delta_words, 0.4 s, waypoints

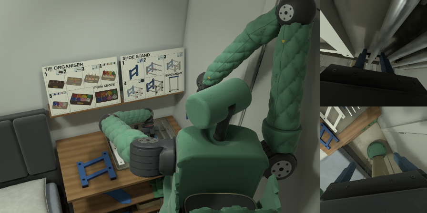R 260 998 1143, 0 100 0, 100 0 4, 110. L 56 1555 1467, 24 76 -60, 93 0 37, 38. Base. Camera 1579, 4 64 77, 100 -7 0

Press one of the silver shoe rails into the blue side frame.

R right 0 L right 0 tipaway 0 close 36 B500500500
